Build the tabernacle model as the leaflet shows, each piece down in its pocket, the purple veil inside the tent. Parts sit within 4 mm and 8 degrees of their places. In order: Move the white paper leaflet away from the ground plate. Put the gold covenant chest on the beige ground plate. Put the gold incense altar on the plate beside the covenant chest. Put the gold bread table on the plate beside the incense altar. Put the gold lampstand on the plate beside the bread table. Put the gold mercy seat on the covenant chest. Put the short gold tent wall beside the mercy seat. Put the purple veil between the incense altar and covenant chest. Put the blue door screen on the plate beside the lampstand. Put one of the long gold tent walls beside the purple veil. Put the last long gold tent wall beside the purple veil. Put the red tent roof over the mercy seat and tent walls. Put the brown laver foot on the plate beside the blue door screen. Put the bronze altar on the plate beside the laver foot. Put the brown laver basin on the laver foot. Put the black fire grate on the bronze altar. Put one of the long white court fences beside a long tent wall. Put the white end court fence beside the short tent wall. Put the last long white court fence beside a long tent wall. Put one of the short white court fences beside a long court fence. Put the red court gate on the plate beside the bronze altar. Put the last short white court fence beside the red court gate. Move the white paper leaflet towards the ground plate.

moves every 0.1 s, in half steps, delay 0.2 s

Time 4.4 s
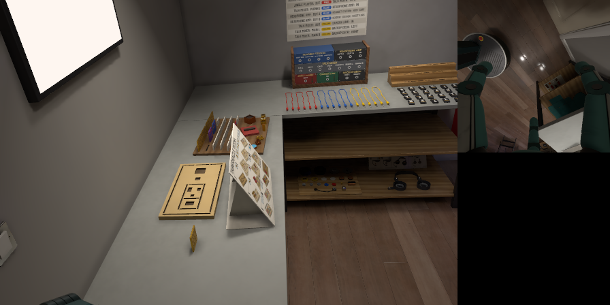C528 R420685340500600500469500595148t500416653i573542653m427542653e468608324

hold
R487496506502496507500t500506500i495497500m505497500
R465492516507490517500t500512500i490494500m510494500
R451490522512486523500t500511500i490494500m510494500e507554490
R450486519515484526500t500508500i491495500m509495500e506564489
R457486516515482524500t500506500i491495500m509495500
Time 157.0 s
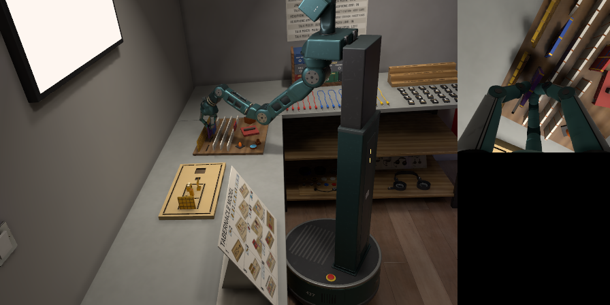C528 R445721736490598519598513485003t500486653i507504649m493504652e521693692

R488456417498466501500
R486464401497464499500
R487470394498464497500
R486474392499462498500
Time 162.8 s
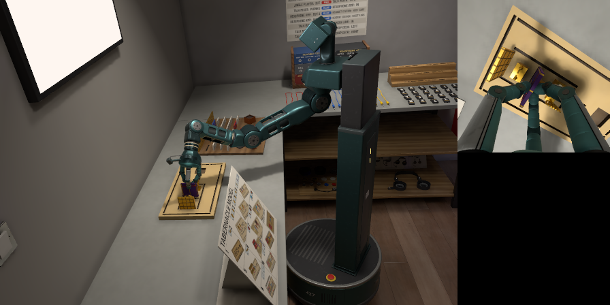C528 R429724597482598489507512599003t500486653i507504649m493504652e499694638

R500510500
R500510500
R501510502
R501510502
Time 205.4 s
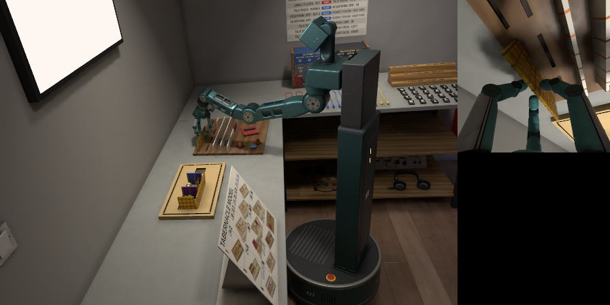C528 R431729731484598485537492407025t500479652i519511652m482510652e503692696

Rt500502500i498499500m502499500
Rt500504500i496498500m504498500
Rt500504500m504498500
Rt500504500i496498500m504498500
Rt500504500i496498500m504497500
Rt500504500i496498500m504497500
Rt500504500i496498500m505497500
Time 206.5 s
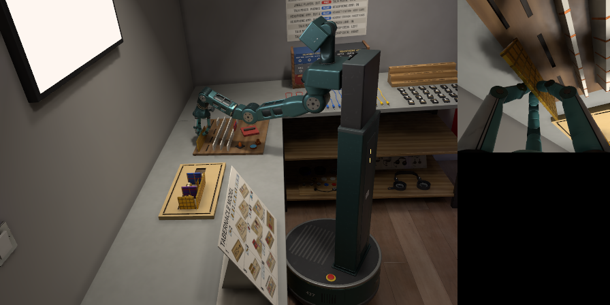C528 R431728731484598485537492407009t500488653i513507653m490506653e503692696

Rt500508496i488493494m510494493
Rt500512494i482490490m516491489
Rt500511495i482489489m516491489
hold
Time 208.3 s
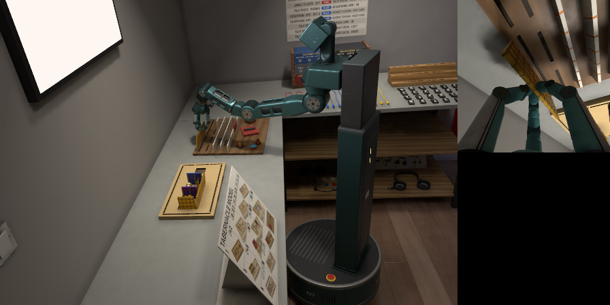C528 R431722731484598485537492407002t500493651i512507653m494503652e502688696

hold
R503490501
R505478504499504498500
R513462514500514496500
R524452525500522493500
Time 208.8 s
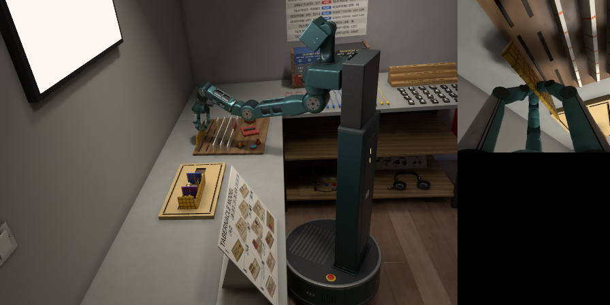C528 R431720731484598485537492407002t500493651i512507653m494503652e502688697

R535448535501528490500
R541448543503532489500
R546452547503532489500
R550456550504532486500
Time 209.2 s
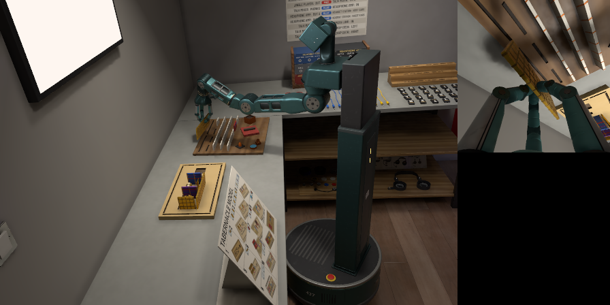C528 R437710737487598488520491402002t500493651i512507653m494503652e502680699

R554460552504534486500
R556460555505534488500
R559464558506532490500
R561466557507530491500
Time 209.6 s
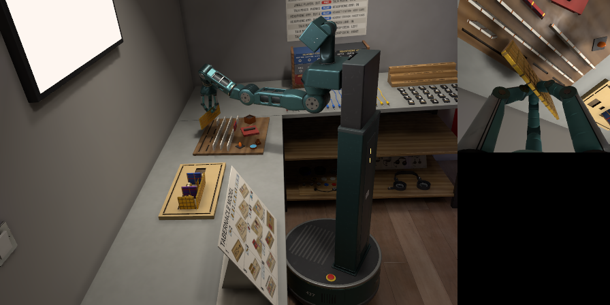C528 R448701749493600493494493400002t500493651i512507653m494503652e503669703

R552474549507526491500
R537480536505522493500
R529486525502516496500
R519490517502510499500
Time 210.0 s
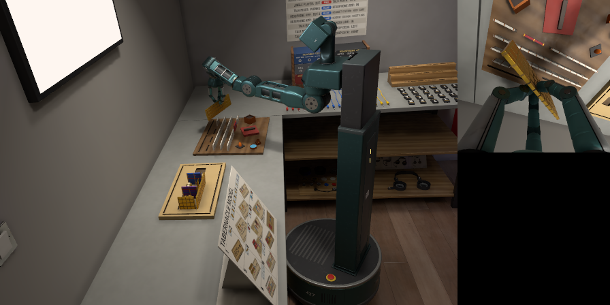C528 R460695760499600498472498404002t500493651i512507653m494503652e506660708

R511496510502506499500
hold
hold
hold
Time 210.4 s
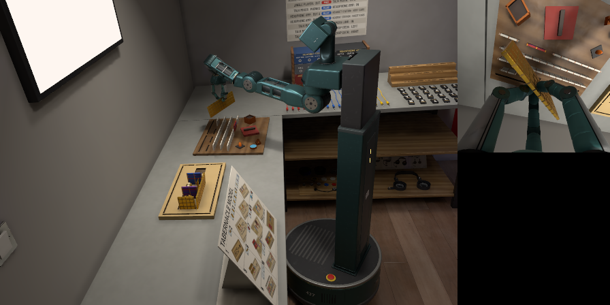C528 R464693764500600500465500406002t500493651i512507653m494503652e508655710

hold
hold
B493500500
B481500500
B467500500
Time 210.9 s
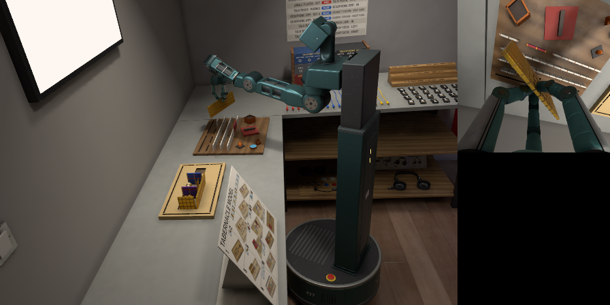C528 R464694764500600500466500406002t500493651i512507653m494503652e508656710

B456500500
B447500500
B441500500
B438500501
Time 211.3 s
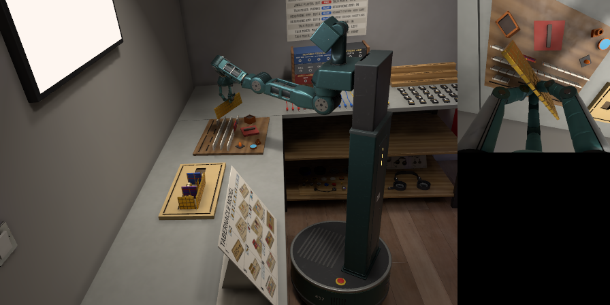C528 R476694755500600500466500406002t500493651i512507653m494503652e519655703

B438500501
B440500500
B447500500
B456500500
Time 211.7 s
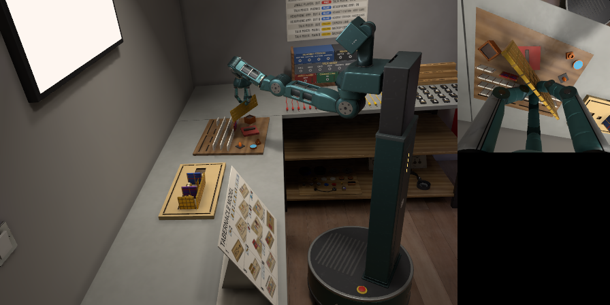C528 R498693739500600500466500406002t500493651i512507653m494503652e540656688

B467500500
B480500500
B494500501
B502500506
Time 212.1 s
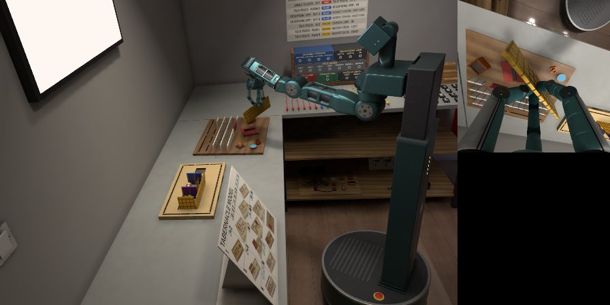C528 R513693729500600500466500406002t500493651i512507653m494503652e557656677

B506500515
B509500526
R500496496 B513500535
B516501543
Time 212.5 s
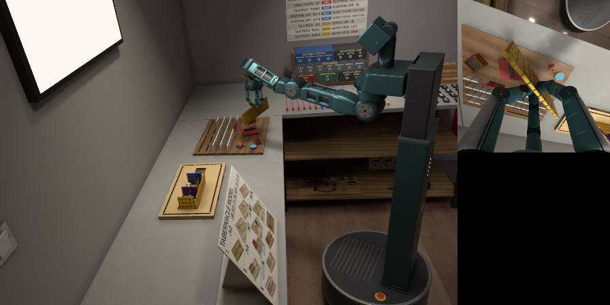C528 R509694727500600500468500405002t500493651i512507653m494503652e556656675

R496500497 B518501551
B521501558
R499500498 B523501564
R499500498500498500500 B525502570
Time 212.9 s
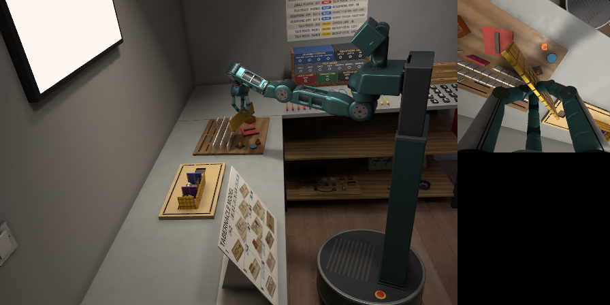C528 R488693710500600500482500402002t500493651i512507653m494503652e544655666

B527502575
B528502576
R500498498 B529502579
B530502581
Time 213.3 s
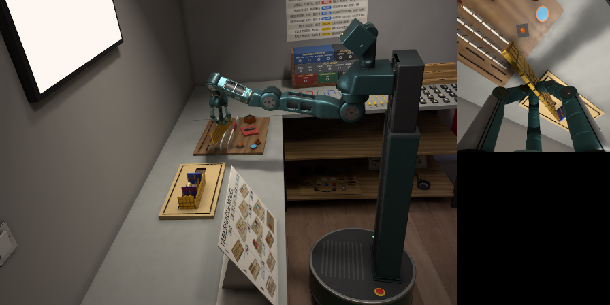C528 R462693680500600500504500400002t500493651i512507653m494503652e526656650

B530502581
B529502580
B528502578
B527502575
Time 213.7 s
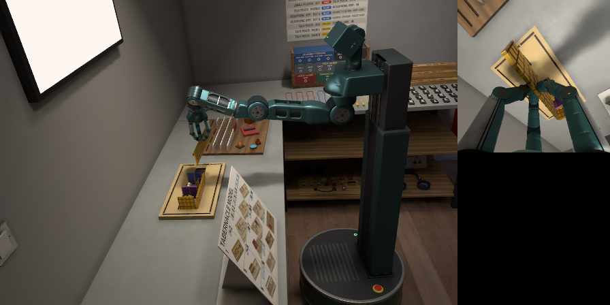C528 R440693639500600500528500404002t500493651i512507653m494503652e509656626

B526502570
B523502563
R501498502 B521501557
B518501550
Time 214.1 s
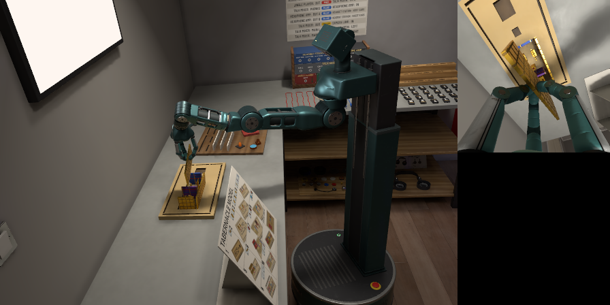C528 R429693599500600500549500413002t500493651i512507653m494503652e500656601

B516501544
B513501535
R501498503 B510501525
B506501516
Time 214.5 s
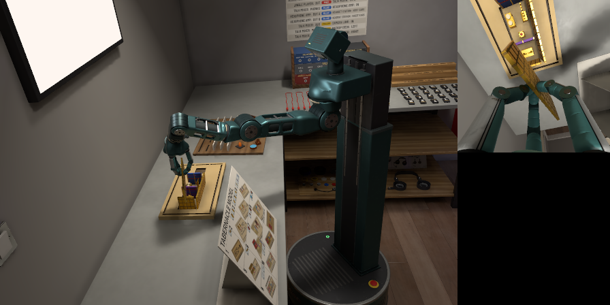C528 R427693572500600500561500421002t500493651i512507653m494503652e496656582

R500498504500502500500 B502501507
hold
hold
hold
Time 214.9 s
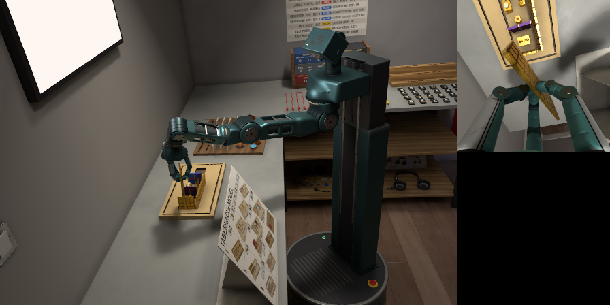C528 R427694565501600500564500423002t500493651i512507653m494503652e496655576

hold
R493502517498504499500 B500500500
R488504539494510499500
R481506563491514500500
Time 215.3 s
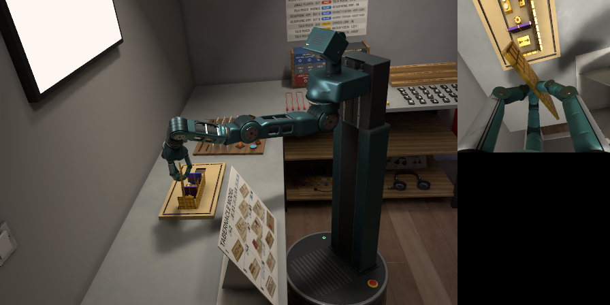C528 R427694565501600500563500423002t500493651i512507653m494503652e496655576

R475512582488516500500
R472516595487518499500
R476520601484520500500
R479526603486518501500
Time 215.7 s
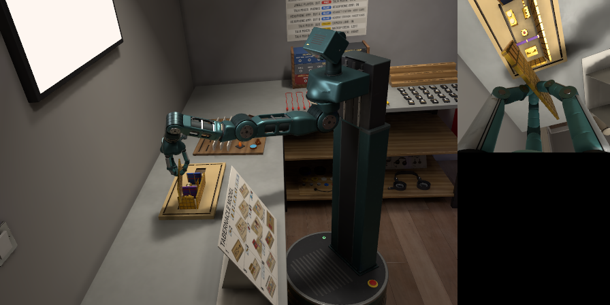C528 R422696580500600493554494416002t500493651i512507653m494503652e493657585

R482532598486516501500
R485534572488512500500
R491532545493508501500
R497526521
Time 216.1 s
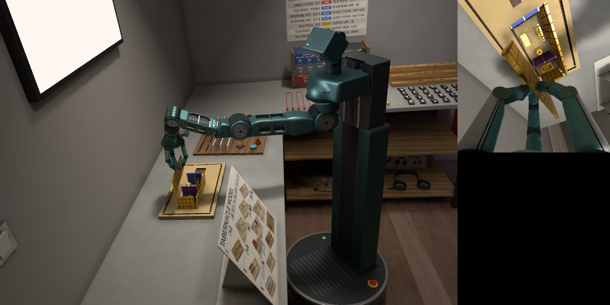C528 R418702601498598482543484411002t500493651i512507653m494503652e489663600

R499516506500502500500
R500508500
R500504500
hold
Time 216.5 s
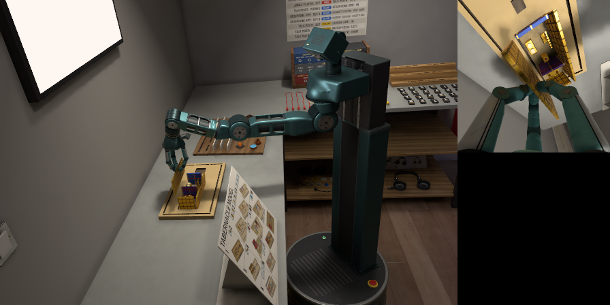C528 R417707605498598480541482410002t500493651i512507653m494503652e488666605

hold
hold
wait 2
R502504501
R501512503498500499500
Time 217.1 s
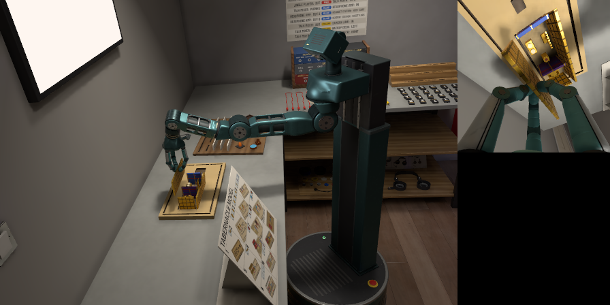C528 R417708605498598480541483410002t500493651i512507653m494503652e488666605

R501522503
R500528500
R500538500
R500542500
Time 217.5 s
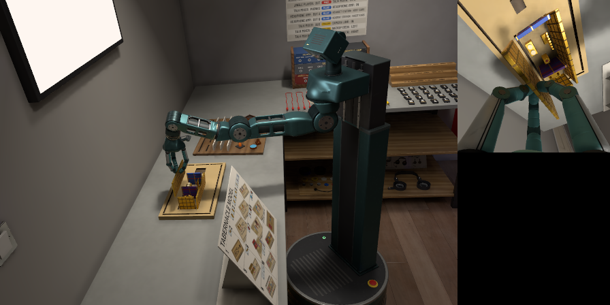C528 R417710605499598479540482410002t500493651i512507653m494503652e488669605

R500540500
R500532500
R501524498
R501516498
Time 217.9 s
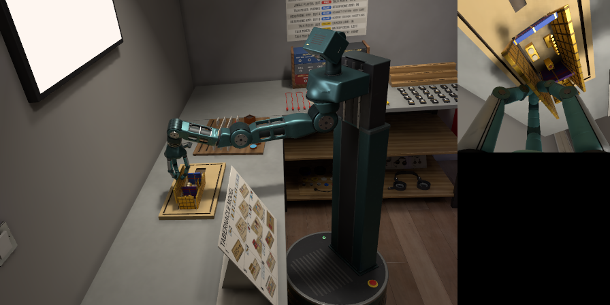C528 R417719605499598479540482410002t500493651i512507653m494503652e489675605

R500510500
hold
hold
hold
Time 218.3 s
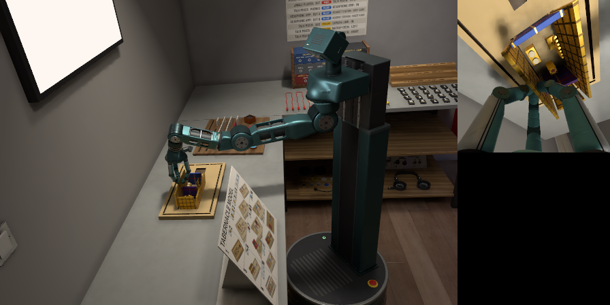C528 R417723605499598479541482410002t500493651i512507653m494503652e489678605

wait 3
R502502501501500498500
R503506499
R501508498501500498500
R500510500
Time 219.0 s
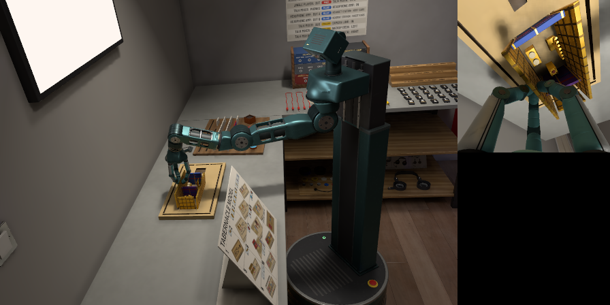C528 R417724605499598480540482410002t500493651i512507653m494503652e489678605

R500508500
R502510501
R500510500
R500510500
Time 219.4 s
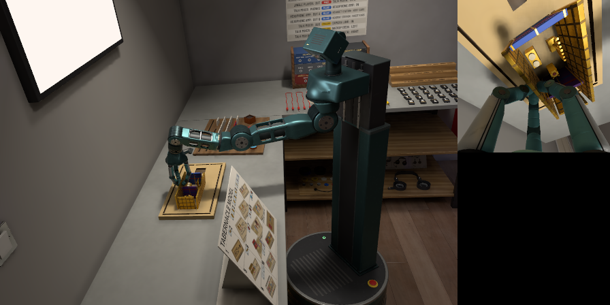C528 R417726605500598480540482410002t500493651i512507653m494503652e489678605

R500508500
hold
hold
R500502500m514492490
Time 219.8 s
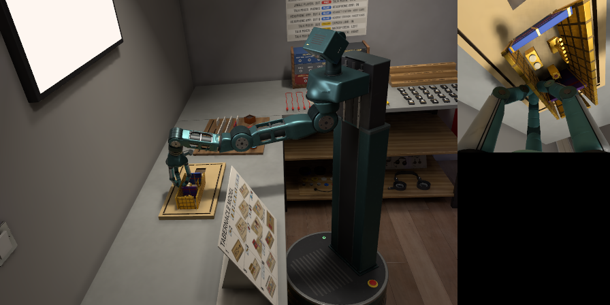C528 R417728605500598480540482410002t500493651i512507653m494503652e489679605

Rt500504497i488493492m509495493
Rt500494500i497498497m498501498
Rt500488502i504502500m490506501
Rt500488503i505503501m489506502
Rt500492502i505503501m489506502
Rt500497501m495503501
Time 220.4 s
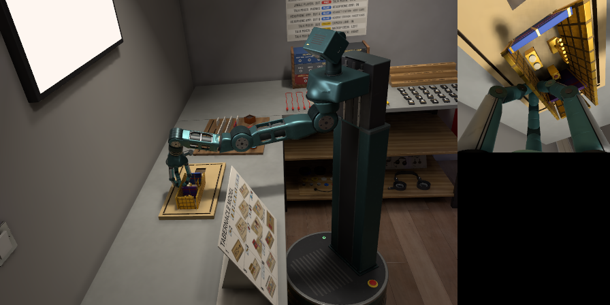C528 R417728605500598480540482410009t500487651i513508652m491505651e489679605

Ri501500500m499501500
Rt500501500
Rm501499500
hold
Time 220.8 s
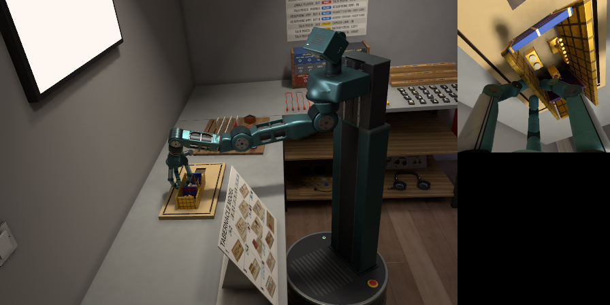C528 R417728605500598480540482410024t500480653i518510653m482510653e489679605

hold
R500492500t500495500i504502500m496502500
R500486500t500489500i509505500m491505500
R500480500
R500476500
R501470498
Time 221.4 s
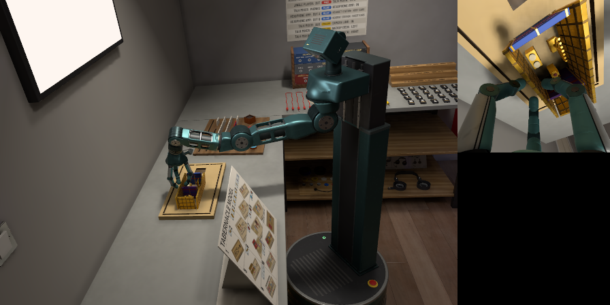C528 R417726605500598480540482410036t500473653i523513653m477513653e489678605

R504470497503498499500
R507472488509494500500
R515478474514490499500
R530484450517486498500
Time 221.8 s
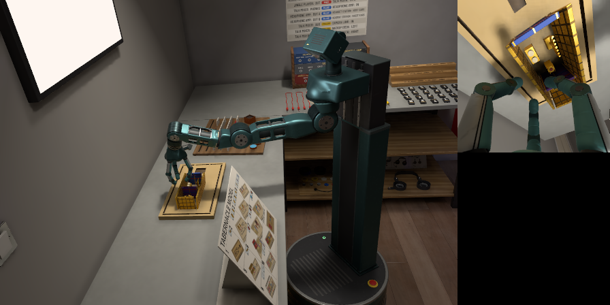C528 R417720605500598482541483410044t500470653i526515653m474515653e489675604

R544488429516484500500
R553498417513482501500
R553506417511480501500
R545514427509482500500
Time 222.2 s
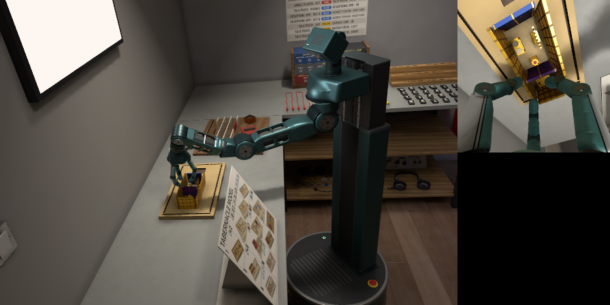C528 R424717593501600493551494414044t500470653i526515653m474515653e491683595

R538518441506484501500
R524516461504488500500
R513510480
R505506491500498500500
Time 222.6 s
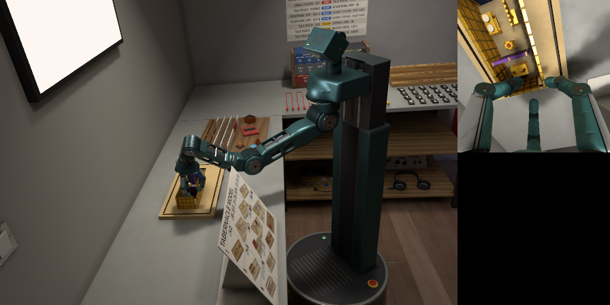C528 R434720579500600500561500421044t500470653i526515653m474515653e497695584

R501504498500498500500
hold
R500500500
hold
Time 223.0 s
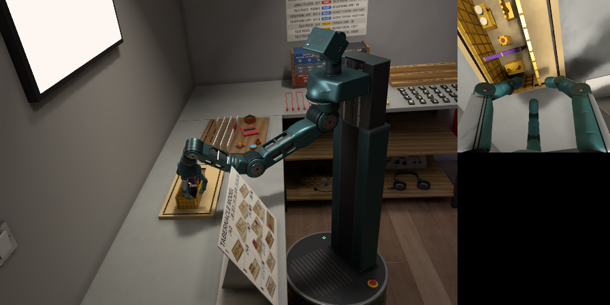C528 R435721577500600500563500422044t500470653i526515653m474515653e499697583

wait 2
R500510500
R500520500
R500524500
R498522499
R500514500
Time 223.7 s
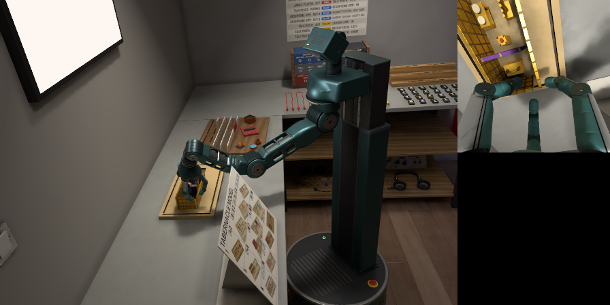C528 R435723577500600500563500422044t500470653i526515653m474515653e499699583

R500504500
R496500500
R492500502
R490500501
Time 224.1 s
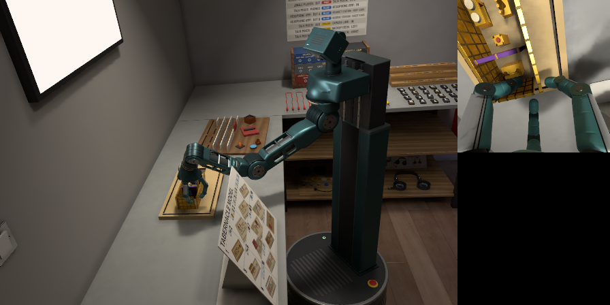C528 R435726577500600500563500422044t500470653i526515653m474515653e500700583

R490498501
R493498501
R495500502
R496500500
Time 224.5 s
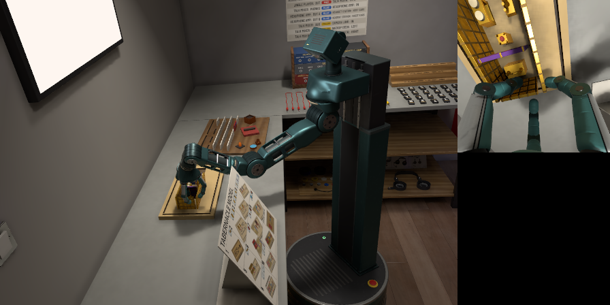C528 R433726577500600500563500422044t500470653i526515653m474515653e499698583

hold
hold
R500500500
R502500501
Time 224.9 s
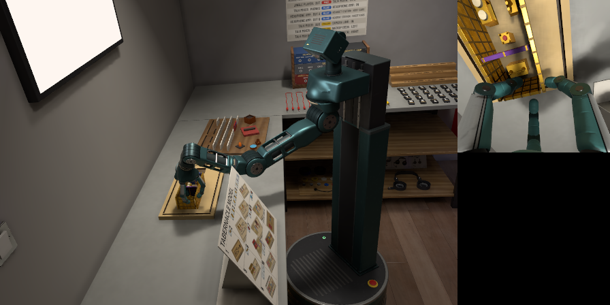C528 R432726577500600500563500422044t500470653i527515653m474515653e499697583

R504500500
R507500499
R510500499
R507500499498502499500
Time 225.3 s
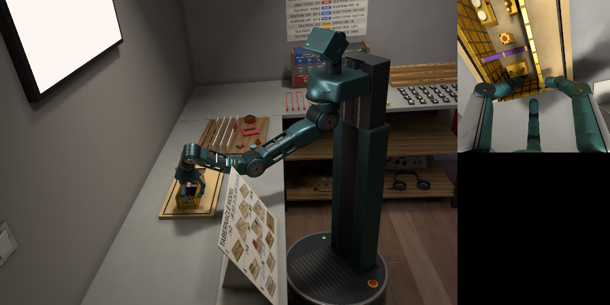C528 R432726577500600500563500422044t500470653i527515653m474515653e499698583

R503500499
R500500500500500500500
hold
hold
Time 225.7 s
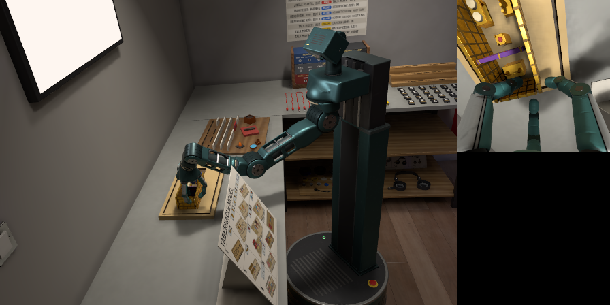C528 R434726577500600500563500422044t500470653i527515653m474515653e499699583

E491500
E468500
E435500
E406500
E390500
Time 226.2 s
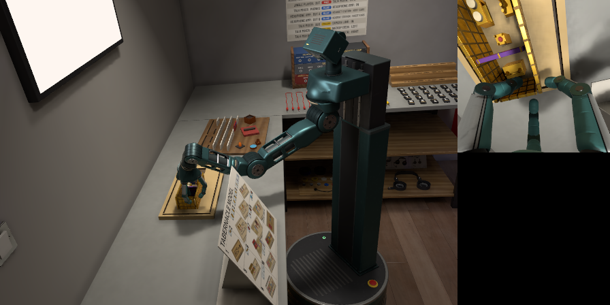C528 R434726577500600500563500422044t500470653i527515653m474515653e499699583

E395500
E419500
hold
hold
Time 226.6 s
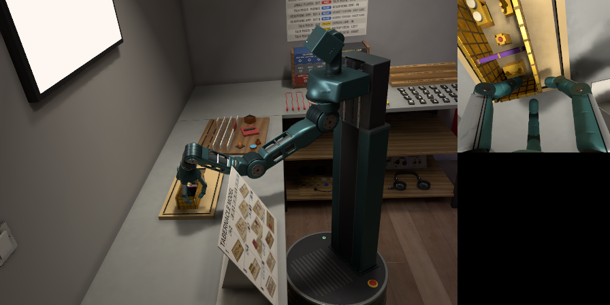C528 R434726577500600500563500422044t500470653i527515653m474515653e499699583

hold
hold
hold
hold
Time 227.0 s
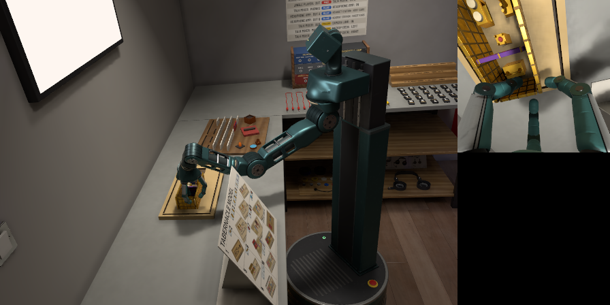C528 R434726577500600500563500422044t500470653i527515653m474515653e499699583

hold
R500492500
R500486500
R500480500
R500476500
R500474500
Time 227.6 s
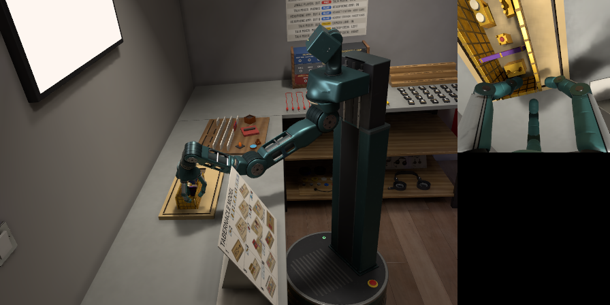C528 R434724577500600500563500422044t500470653i527515653m474515653e499698583

R500474500
R500484500
hold
R500500500
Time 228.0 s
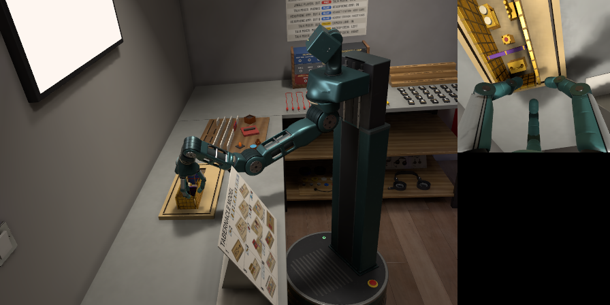C528 R433718577500600500563500422044t500470653i527515653m474515653e498695583

hold
R500498504t500504500i497498500m503498500
R500498518t500503499i497498499m503498499
R503498538500502500500t500507498i491495497m508495497
R506498564500504498500t500501500i498499500m501499500
R508498584502506498500t500505499i494497498m505497498
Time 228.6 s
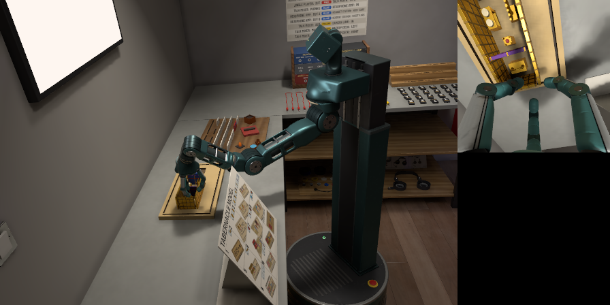C528 R433718578500600500563500422039t500472653i525514653m476514652e498695584

R512496597502508498500t500499501i502501501m498501501
R515494605502508496500
R517494607502508496500
R519494607502508498500
